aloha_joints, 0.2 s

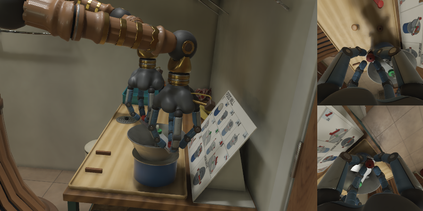R joints 22 76 -91 55 78 -81 -161, 863 -178 988, 0 -1 -100, -96 -26 1, 36, tips 0 -28 179, 28 0 179, 0 28 179, -28 0 179. L joints 21 72 -92 82 -109 86 95, 725 12 990, 0 0 -100, 84 54 0, 36, tips 0 28 179, 28 0 179, 0 -28 179, -28 0 179. Torso joints 485. Base. Camera 957 -901 1337, -19 93 -31, 97 22 6
[0.371, 1.249, -1.604, 1.439, -1.895, 1.496, 1.650, 0.19, 0.000, 0.028, 0.179, 0.028, 0.000, 0.179, 0.000, -0.028, 0.179, -0.028, 0.000, 0.179, 0.389, 1.320, -1.597, 0.964, 1.363, -1.413, -2.813, 0.19, 0.000, -0.028, 0.179, 0.028, 0.000, 0.179, 0.000, 0.028, 0.179, -0.028, 0.000, 0.179, 0.485, 0.000, 0.000, 0.000]

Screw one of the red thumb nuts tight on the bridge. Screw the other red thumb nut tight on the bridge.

[0.367, 1.222, -1.569, 1.432, -1.924, 1.526, 2.059, 0.19, 0.000, 0.028, 0.179, 0.027, 0.000, 0.179, 0.000, -0.028, 0.179, -0.028, 0.000, 0.179, 0.389, 1.319, -1.594, 0.959, 1.369, -1.413, -2.849, 0.19, 0.000, -0.028, 0.178, 0.028, 0.000, 0.179, 0.000, 0.028, 0.179, -0.028, 0.000, 0.179, 0.485, 0.000, 0.000, 0.000]
